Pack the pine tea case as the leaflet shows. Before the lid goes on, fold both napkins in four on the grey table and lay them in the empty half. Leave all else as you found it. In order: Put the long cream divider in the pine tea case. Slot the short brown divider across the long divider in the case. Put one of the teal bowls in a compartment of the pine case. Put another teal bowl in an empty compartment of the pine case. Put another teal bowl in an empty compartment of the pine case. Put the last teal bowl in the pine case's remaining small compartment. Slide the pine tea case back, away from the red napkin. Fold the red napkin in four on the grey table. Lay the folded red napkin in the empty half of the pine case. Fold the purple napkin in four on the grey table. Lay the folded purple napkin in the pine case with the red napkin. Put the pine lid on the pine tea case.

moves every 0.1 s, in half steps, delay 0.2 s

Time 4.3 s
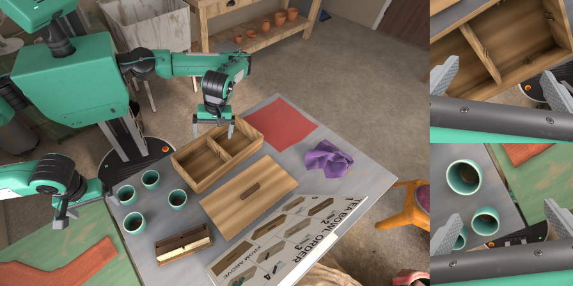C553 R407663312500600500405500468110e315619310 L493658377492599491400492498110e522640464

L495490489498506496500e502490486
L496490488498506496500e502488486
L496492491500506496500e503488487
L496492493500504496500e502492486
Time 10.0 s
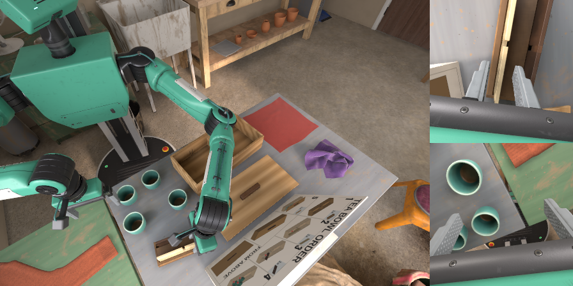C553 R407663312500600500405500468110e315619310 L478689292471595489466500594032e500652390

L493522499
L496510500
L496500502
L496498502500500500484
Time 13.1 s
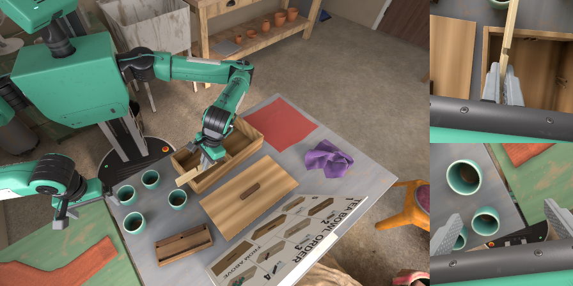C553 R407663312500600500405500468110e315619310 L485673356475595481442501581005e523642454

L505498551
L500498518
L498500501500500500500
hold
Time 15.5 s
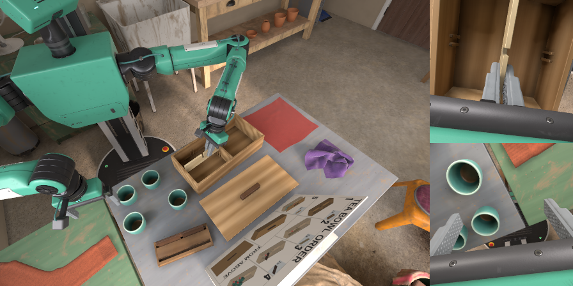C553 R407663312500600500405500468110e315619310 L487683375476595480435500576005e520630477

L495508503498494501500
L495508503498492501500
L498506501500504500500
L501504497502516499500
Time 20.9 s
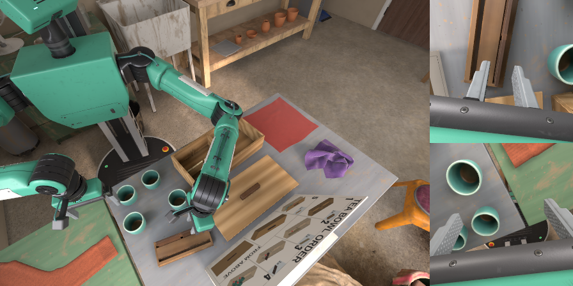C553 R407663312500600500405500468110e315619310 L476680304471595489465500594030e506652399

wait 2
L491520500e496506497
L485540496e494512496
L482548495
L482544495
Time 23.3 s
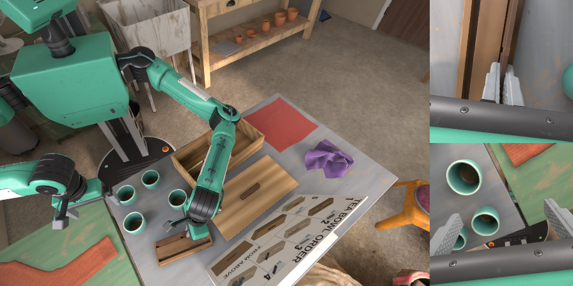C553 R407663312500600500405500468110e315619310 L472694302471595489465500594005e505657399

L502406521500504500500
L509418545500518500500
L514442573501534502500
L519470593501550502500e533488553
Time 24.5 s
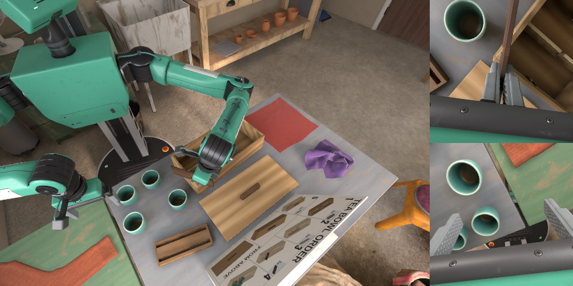C553 R407663312500600500405500468110e315619310 L482673344472595512542500591005e520642425

L520500577501546502500
L511502544500526500500
L502500517502510499500
hold
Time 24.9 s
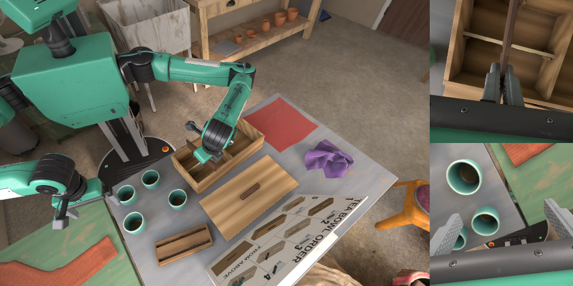C553 R407663312500600500405500468110e315620310 L487673364479595522574500568005e523637439

L497498499500500500500
L496498502501500502500
L496506504508500507500
L493516504513500513500
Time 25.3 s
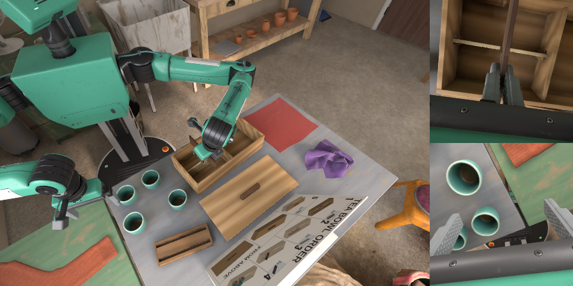C553 R407663312500600500405500468110e315620310 L487673365480595524577500564005e523637440

L497516499512500510500
L502510495504500503500
L503504496493500495500
L498504501488500490500
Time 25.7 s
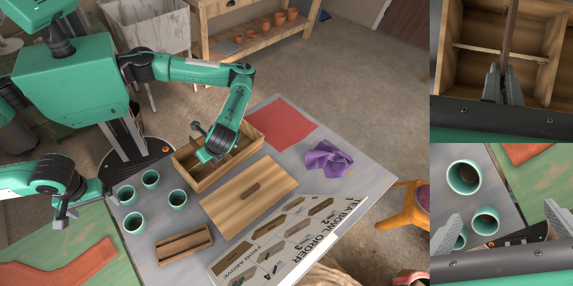C553 R407663312500600500405500468110e315620310 L487676366474592531577500564005e523639439

L496512502489500492500
L496524502493500495500
L498528501
L498526501496500497500
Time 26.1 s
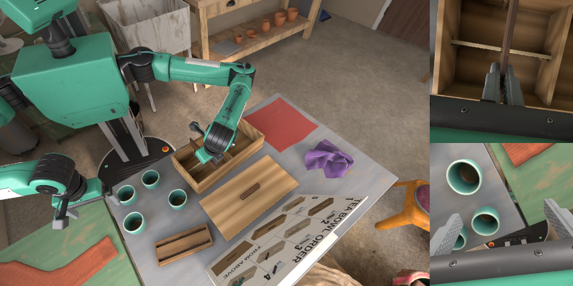C553 R407663312500600500405500468110e315620310 L487678365478594525577501564005e523639440

L498514501
hold
hold
L499502503502498499500
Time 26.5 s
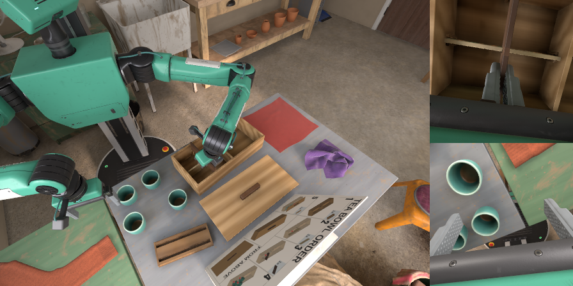C553 R407663312500600500405500468110e315620310 L487683365480595523577501564005e523640442

L499506503501496497500
L499510503499492498500
L499510503500492500500
L496508502500504500500
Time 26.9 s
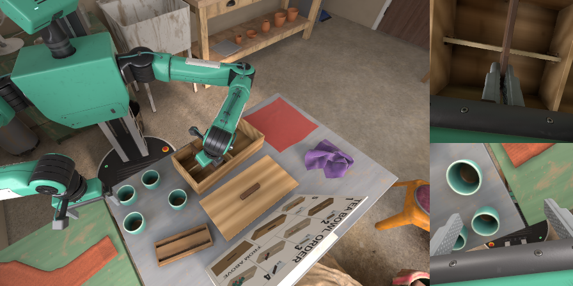C553 R407663312500600500405500468110e315620310 L487684365480595523576500566005e523641442

L495506498499516498500
L496506500500510500500
L498504501500498500500
L499504503500494500500
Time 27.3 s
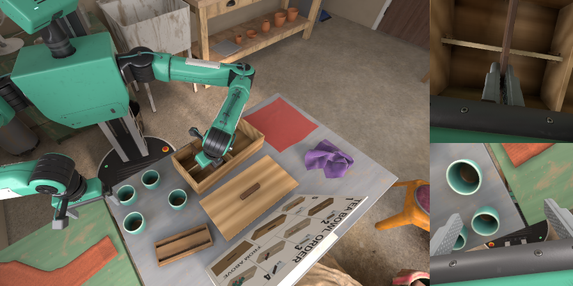C553 R407663312500600500405500468110e315620310 L487686365481595524578500563005e523641442

L498506501
hold
L498502501
hold
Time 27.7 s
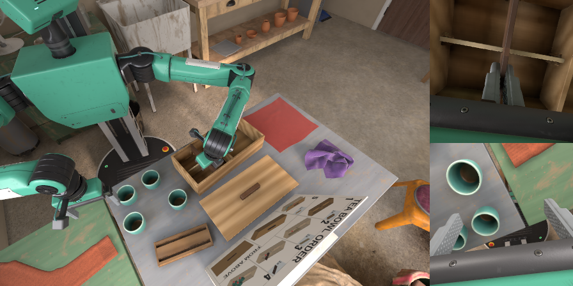C553 R407663312500600500405500468110e315620310 L487687365480595524576500565005e523641442

hold
L498504501
L501508502
L501512502
L501516502
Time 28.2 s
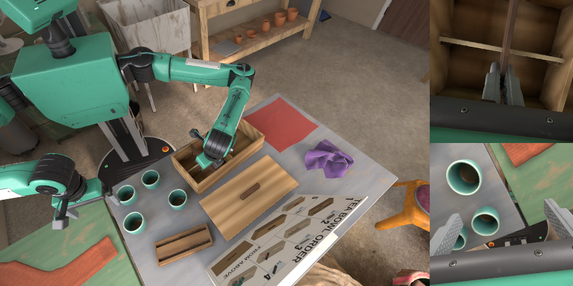C553 R407663312500600500405500468110e315620310 L487687365480595524576500565005e523642442

L499522503
L498526501
L498530501
L498528501e499502498
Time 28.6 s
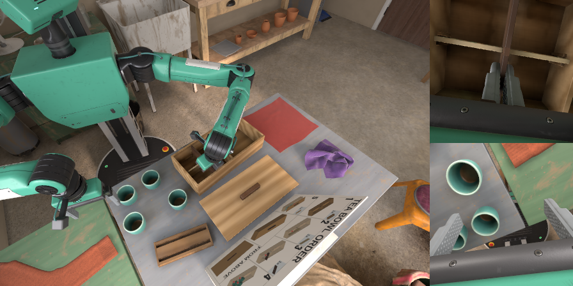C553 R407663312500600500405500468110e315620310 L487690366480595524576500565005e523642442

L498518501
hold
hold
hold
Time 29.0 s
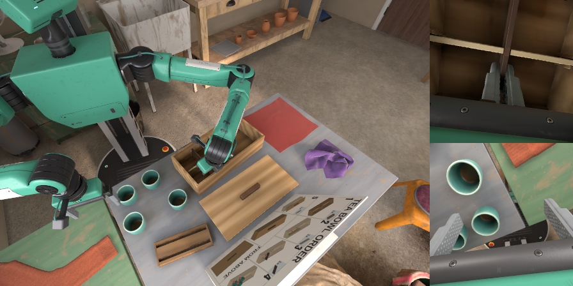C553 R407663312500600500405500468110e315619310 L487695366480595523576500565005e522643442

L498502501500500500511
L500496500496500497500
L503476496484500486500
L503450496470500475500
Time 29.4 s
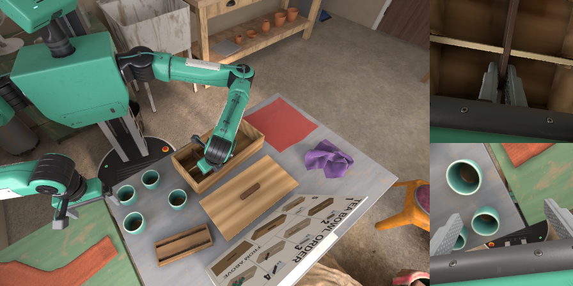C553 R407663312500600500405500468110e315619310 L487695365480595523576500565016e522643443

L494444505466500472500
L484458517472500476500
L475478526484500486500
L470494530496500496484
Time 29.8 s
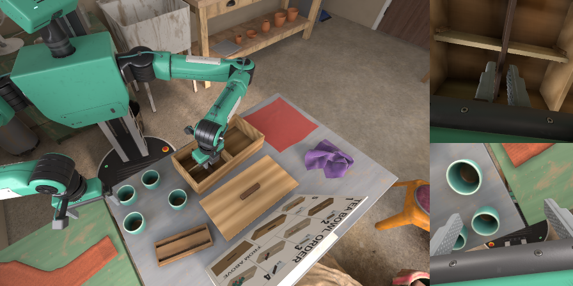C553 R407663312500600500405500468110e315619310 L487687366496600504576500565016e523639449

L478510524
L489520510
L496526502
L498526501
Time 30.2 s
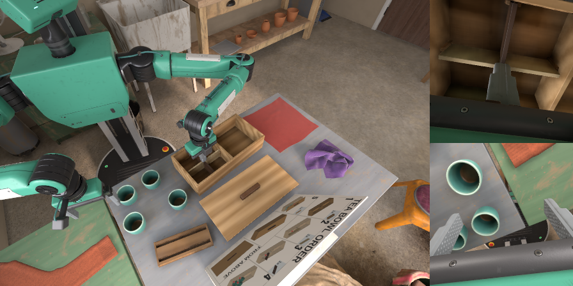C553 R407663312500600500405500468110e315619310 L483687371500600500576500565000e523638453

L499528503
hold
hold
hold
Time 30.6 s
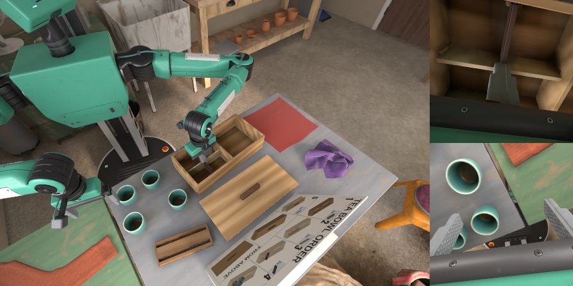C553 R407663312500600500405500468110e315619310 L482688370501600499576500565000e523638454

L498502501
L498474501502500499525
L496446497
L488430490500496500530
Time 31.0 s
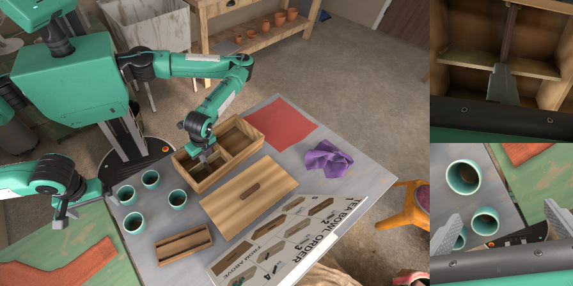C553 R407663312500600500405500468110e315620310 L483687370500600500576500565000e523638454

L472444467500480500500
L460466442500462500500e495502413
L451490424500454500500
L447502417499450498500
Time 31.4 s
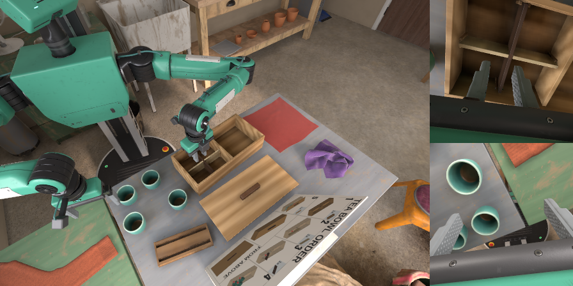C553 R407662312500600500405500468110e315619310 L479676366500600500569500572030e523637448

L442508415499450498500
L444508418499452498500
L451506428498456501500
L461506444498464501500
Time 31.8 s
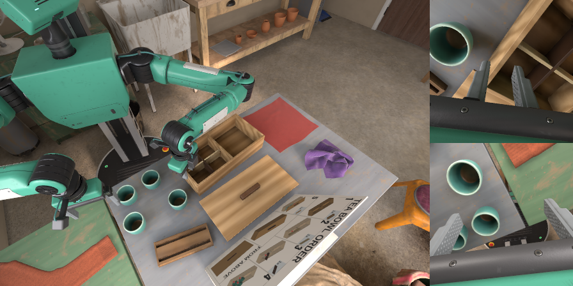C553 R407663312500600500405500468110e315620310 L469677348501600501540499592030e520640426

L478504469
L491500491499494498500
hold
hold
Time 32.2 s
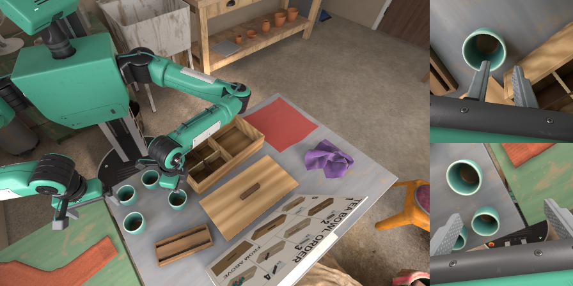C553 R407663312500600500405500468110e315620310 L463678338500600501521499598030e515642412

L496520506
L493540508498502501500
L493550508
L494546505
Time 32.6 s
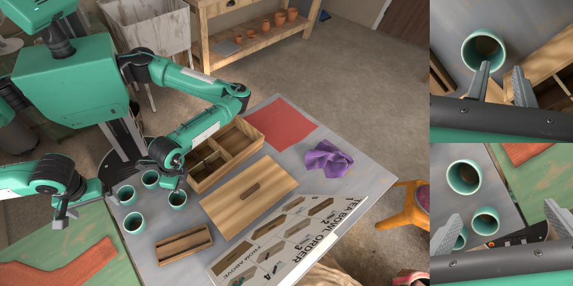C553 R407663312500600500405500468110e315620310 L462681338501600500520500598030e515642412

L497544504
L498540501
L498524501
hold
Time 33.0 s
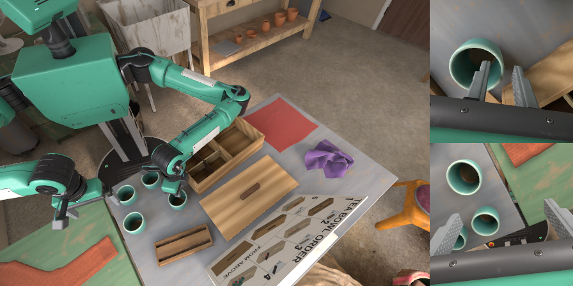C553 R407663312500600500405500468110e315620310 L462691339500600500521500598030e515647414

hold
L498498501500500500485
L498498501
hold
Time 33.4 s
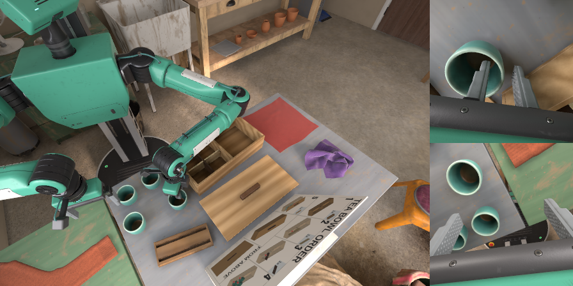C553 R407663312500600500405500468110e315620310 L462693339500600500521500598030e515648414

hold
L498498501500500500485
hold
L497500504
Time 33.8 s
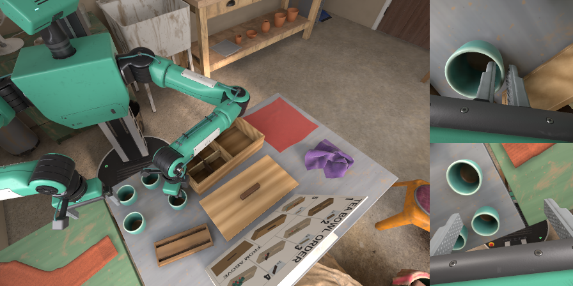C553 R407663312500600500405500468110e315620310 L462693339500600500521500598007e515648414

hold
hold
hold
L497468504
L497434504
